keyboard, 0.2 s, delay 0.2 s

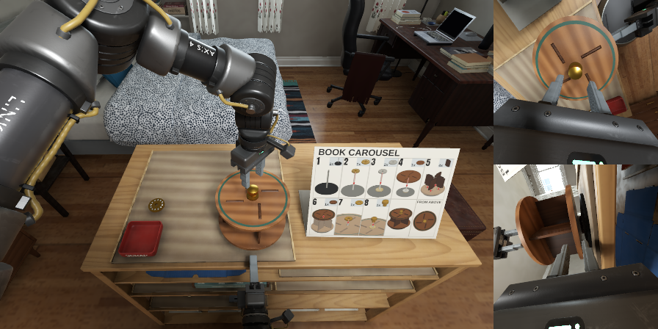R 19 690 268, -3 -2 100, 1 100 2, 24. L 17 487 415, 0 100 0, -66 0 -75, 46. Camera 735, 0 73 69, 100 0 0

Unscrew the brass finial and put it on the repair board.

L> f1 x3
